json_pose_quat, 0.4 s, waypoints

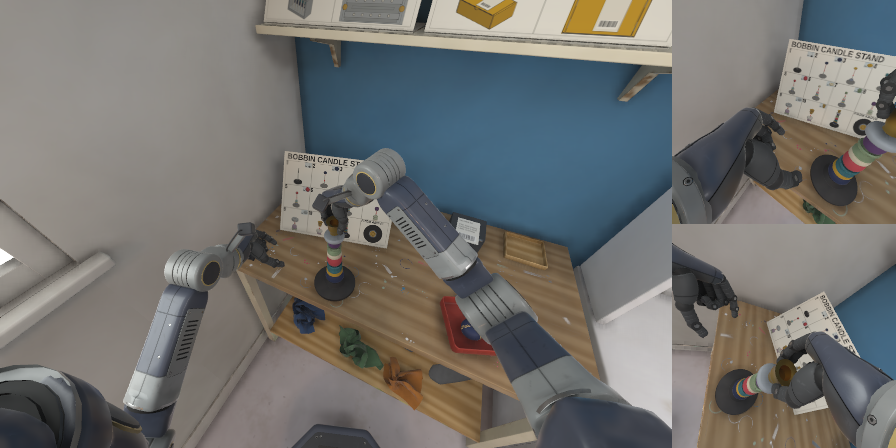R 555 54 267, 0 0 -100, 77 64 0, 28, tips 14 25 124, 24 68 125, 6 68 125, -10 41 58, -21 41 52. L 510 205 196, 30 -56 -77, -88 -48 0, 43, tips 16 -7 125, 15 -87 126, 6 -44 74, -10 -40 66, -21 -38 59. Base. Camera 115 8 706, 71 7 -70, 10 -100 0
{"right": {"position": [0.555, 0.054, 0.267], "rotation": [0.002, -0.426, -0.905, 0.000], "gripper": 0.028, "thumb": [0.014, 0.025, 0.124], "index": [0.024, 0.068, 0.125], "middle": [0.006, 0.068, 0.125], "ring": [-0.010, 0.041, 0.058], "little": [-0.021, 0.041, 0.052]}, "left": {"position": [0.510, 0.205, 0.196], "rotation": [0.175, 0.808, -0.480, 0.292], "gripper": 0.043, "thumb": [0.016, -0.007, 0.125], "index": [0.015, -0.087, 0.126], "middle": [0.006, -0.044, 0.074], "ring": [-0.010, -0.040, 0.066], "little": [-0.021, -0.038, 0.059]}, "base": [0.000, 0.000, 0.000]}

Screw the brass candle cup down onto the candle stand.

{"right": {"position": [0.556, 0.054, 0.267], "rotation": [0.001, -0.756, -0.654, -0.001], "gripper": 0.014, "thumb": [0.017, 0.038, 0.121], "index": [0.023, 0.062, 0.124], "middle": [0.006, 0.063, 0.123], "ring": [-0.011, 0.042, 0.056], "little": [-0.022, 0.042, 0.051]}, "left": {"position": [0.511, 0.206, 0.196], "little": [-0.021, -0.039, 0.059]}}
